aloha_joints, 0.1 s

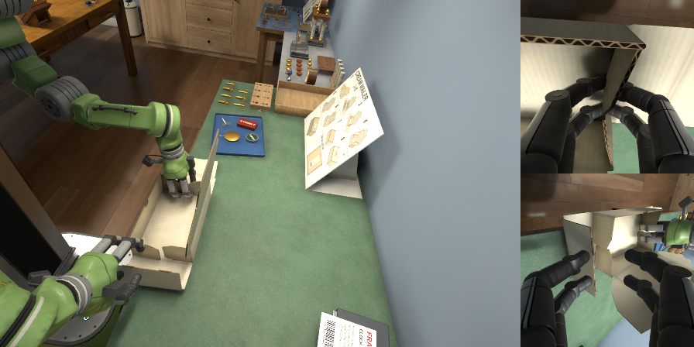R joints 24 -14 83 35 108 -149 -38, 493 -202 955, 7 70 -71, -5 72 70, 41, tips 18 -28 147, 18 29 146, -18 29 146, -18 -28 147. L joints -15 -19 71 52 37 -117 -33, 513 94 841, 16 0 -99, -5 100 -1, 0, tips 18 5 144, 18 -7 145, -18 -6 144, -18 6 144. Torso joints 697. Base. Camera 716 -446 1495, 1 71 -70, 99 10 12
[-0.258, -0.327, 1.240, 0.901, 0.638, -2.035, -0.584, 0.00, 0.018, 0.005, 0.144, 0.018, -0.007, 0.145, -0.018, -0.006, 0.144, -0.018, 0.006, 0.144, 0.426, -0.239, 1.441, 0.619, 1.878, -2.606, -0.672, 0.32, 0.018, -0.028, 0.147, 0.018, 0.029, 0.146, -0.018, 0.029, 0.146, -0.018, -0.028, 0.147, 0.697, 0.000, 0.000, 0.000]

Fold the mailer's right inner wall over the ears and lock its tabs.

[-0.259, -0.327, 1.217, 0.899, 0.625, -2.011, -0.595, 0.00, 0.019, -0.025, 0.123, 0.018, 0.037, 0.110, -0.018, 0.035, 0.111, -0.018, -0.037, 0.111, 0.465, -0.145, 1.374, 0.535, 1.880, -2.653, -0.704, 0.27, 0.018, -0.023, 0.146, 0.018, 0.025, 0.146, -0.018, 0.025, 0.146, -0.018, -0.024, 0.147, 0.697, 0.000, 0.000, 0.000]
